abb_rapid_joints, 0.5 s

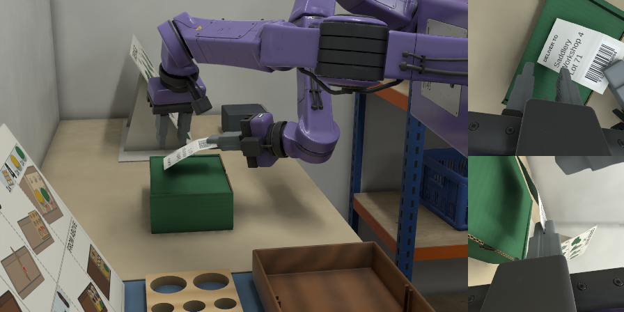R joints 120 -12 36 109 15 116 -160, 537 -91 133, 88 -45 -15, 18 2 98, 0. L joints 97 13 82 65 -51 -76 0, 619 -38 160, 14 -38 -91, -94 -34 0, 30. Torso joints 736. Base. Camera 546 1137 484, -4 -95 -30, -100 4 0
T_ROB_R: MoveAbsJ [120.1,-11.7,36.4,108.9,15.4,116.1,-160.1], vmax, fine, tool0;
T_ROB_R: g_MoveTo 0.3;
T_ROB_L: MoveAbsJ [97.1,13.1,81.8,64.7,-51.0,-76.1,0.3], vmax, fine, tool0;
T_ROB_L: g_MoveTo 30.1;
Set_torso [736.0];
Set_base [0.0,0.0,0.0];

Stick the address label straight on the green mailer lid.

T_ROB_R: MoveAbsJ [116.2,-12.0,32.9,107.7,11.9,114.0,-156.1], vmax, fine, tool0;
T_ROB_R: g_MoveTo 0.0;
T_ROB_L: MoveAbsJ [94.7,7.0,80.7,58.5,-52.1,-73.7,-1.1], vmax, fine, tool0;
Set_base [0.1,0.0,0.0];
